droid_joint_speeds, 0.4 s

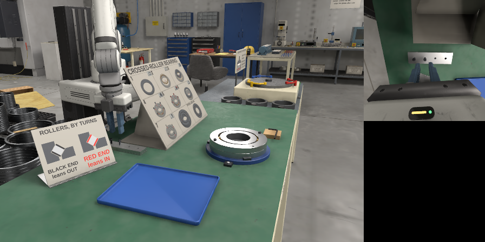R joints 41 33 132 8 18 -155, 340 -235 74, -2 7 -100, 96 28 0, 22. Torso joints 603. Base. Camera 1012 -834 389, -54 78 -31, 83 56 -1

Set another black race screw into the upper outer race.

[-0.04, 0.16, 0.01, 0.10, -0.17, -0.07, 0.80, 0.000, 0.000, 0.000, 0.000]
